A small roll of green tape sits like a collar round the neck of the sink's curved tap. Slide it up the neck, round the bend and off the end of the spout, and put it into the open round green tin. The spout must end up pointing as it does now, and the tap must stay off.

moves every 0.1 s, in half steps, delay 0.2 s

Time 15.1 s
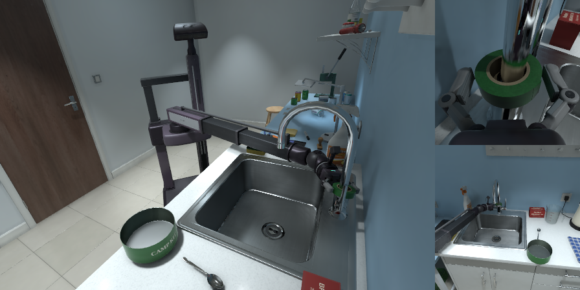C525 R587609382501499400401485499070e570610448

R500500500500500500460
R500500500500500500460
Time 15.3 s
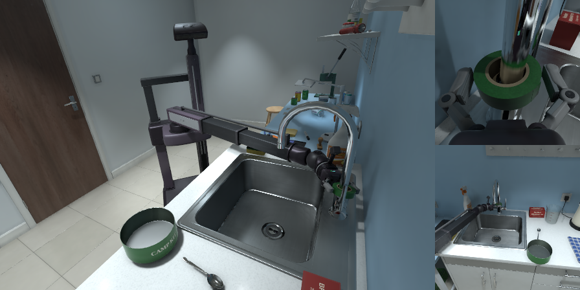C525 R587609381501499400401485499070e570610448

R500500500500500500460
R500500500499500498490
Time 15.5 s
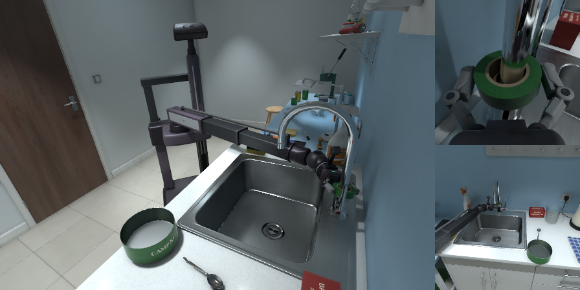C525 R587609381501499400401485499061e570610448

R499500498500500489490
R497500497500500480490
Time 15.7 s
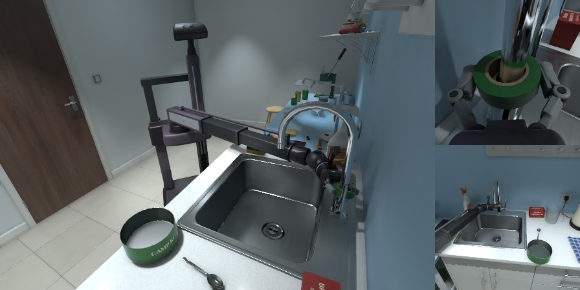C525 R587609381501499400401485499060e570610448

R496502495500500480500
R495502493501500482500
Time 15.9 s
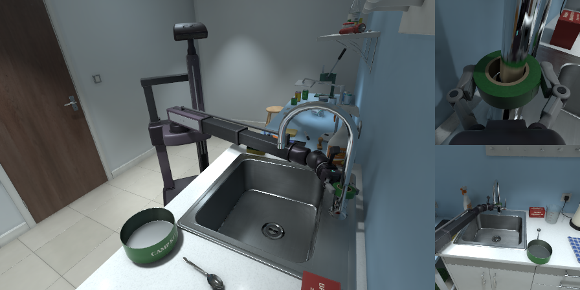C525 R587609381501499400401488499060e570610448

hold
R496504495
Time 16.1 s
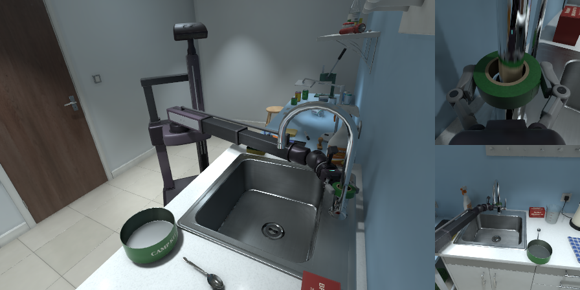C525 R587609381501499400400495499060e569610448

hold
hold
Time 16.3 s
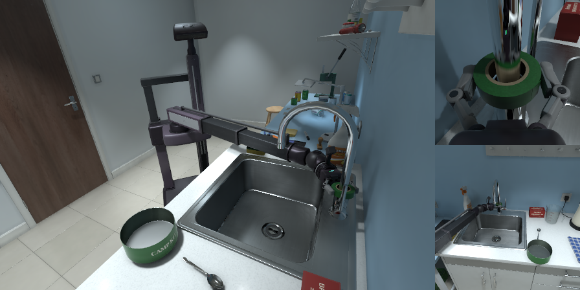C525 R586609381501499400400499499061e569610448

hold
R500494496e501494497
R500482496e501482497
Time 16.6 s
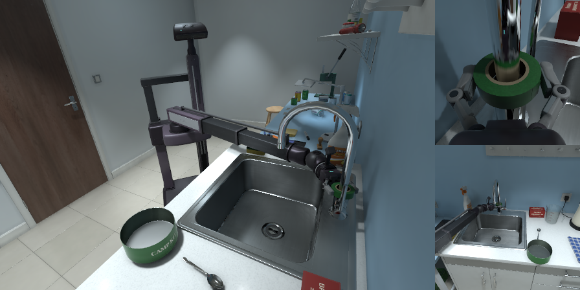C525 R586609381501499400400500499060e569610448

R499468498e501468497
R498456501e500460500
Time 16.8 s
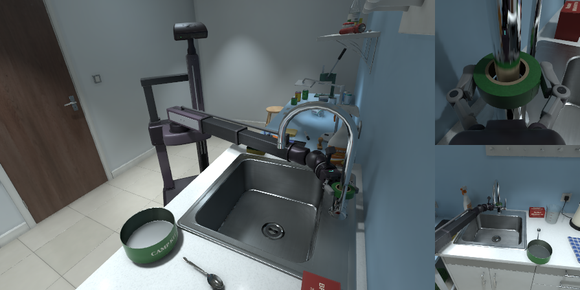C525 R586609381501499400400500499060e569610448

R500448500e500456500
R500442500e500456500
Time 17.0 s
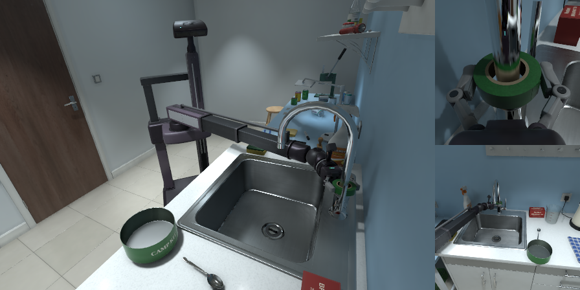C525 R586605381501499400400500499060e569606447

R500444500e500456500
R500446500e500456500
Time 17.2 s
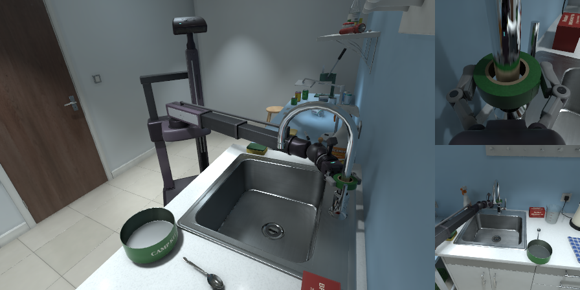C525 R586599381501498400400500499060e569601447

R500450500e500456500
R500448500e500456500
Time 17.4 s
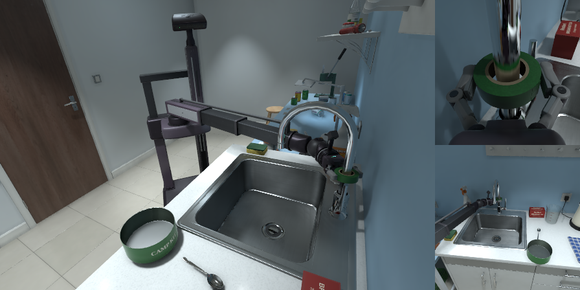C525 R586594381501497400400500499060e569596447

R500448500e500456500
R500448500e500456500
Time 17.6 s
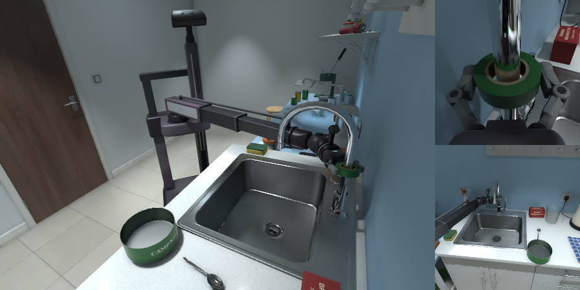C525 R586589381501497400400500499060e569591447

R500450500e500456500
R500450500e500456500
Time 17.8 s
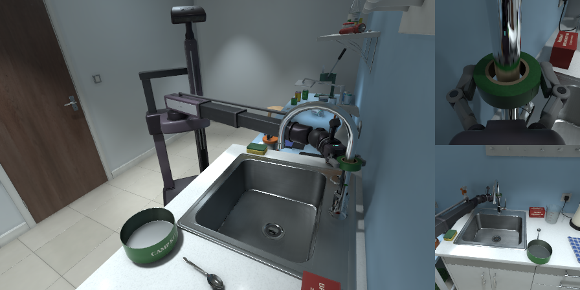C525 R586584381501497400400500499060e569586447

R500448500e500456500
R500448500e500456500
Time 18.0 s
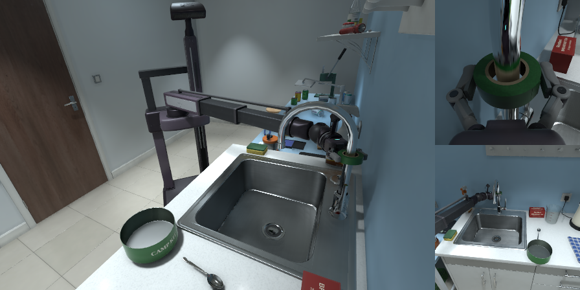C525 R586579381501497400400500499060e569581447

R500456500e500456500
R500466500e500460500
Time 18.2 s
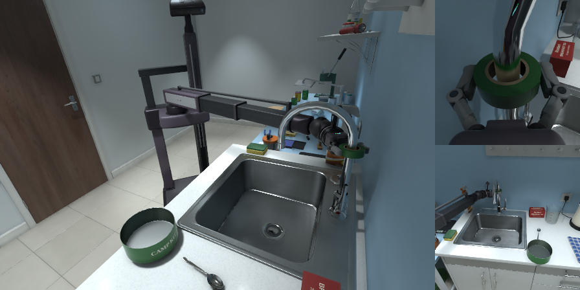C525 R586574381501497400400500499060e569576447

R500482500e500478500
hold
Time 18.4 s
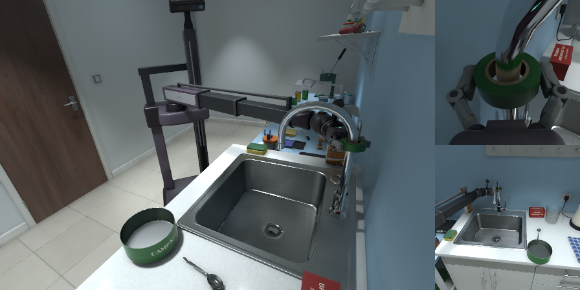C525 R586569381501498400400500499060e569571447

hold
hold
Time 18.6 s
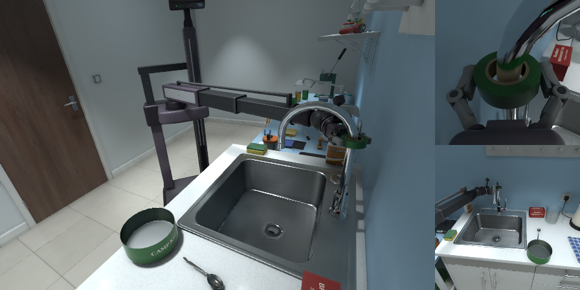C525 R586568381501499400400500499060e569568447

R498498501
hold
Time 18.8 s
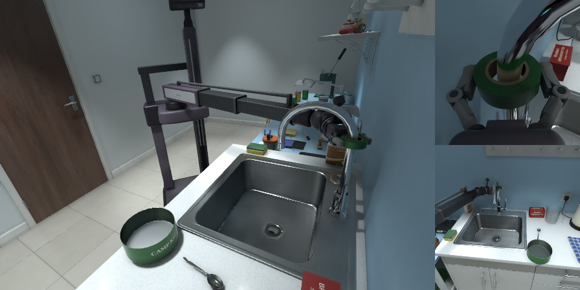C525 R586568381501499400400500499060e569569447

R500496500498500496500
R500492500497500493500
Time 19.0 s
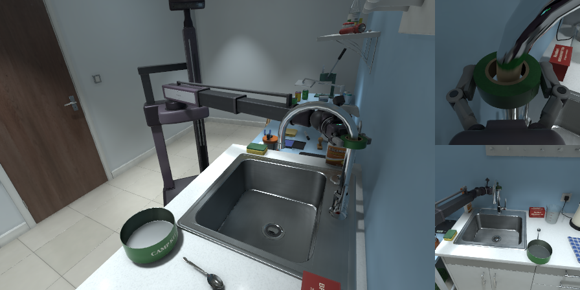C525 R586568381501499400400500499060e569569447

R498486501492500486500
R496476502488500477500
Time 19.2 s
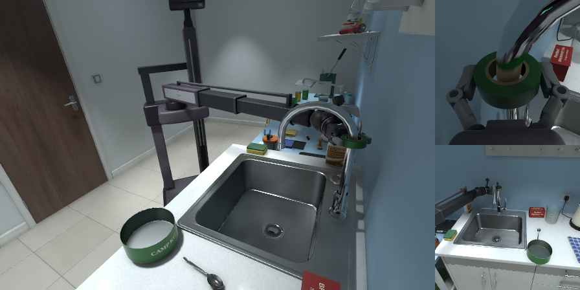C525 R586568381501498400400501499060e569569447

R494470502483500470500
R493468505481500467500
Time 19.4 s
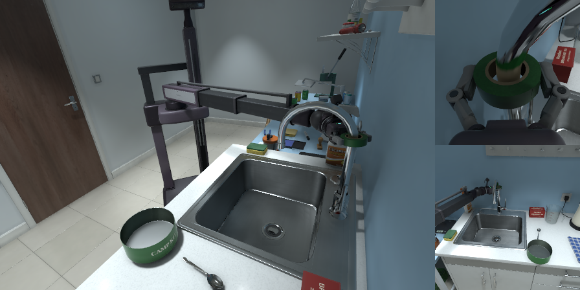C525 R586566381501495400400507499060e569569448

R492468506481500467500
R490468507481500465500
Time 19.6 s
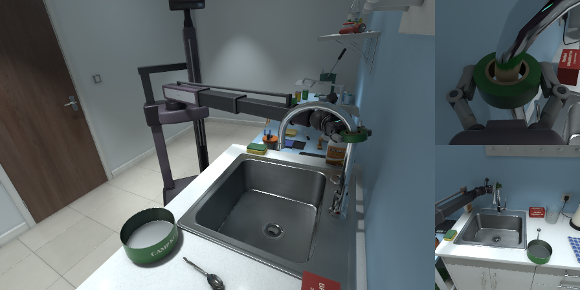C525 R585563381500488401402519498060e569569448

R487468506481500465500
R487470506479500466500
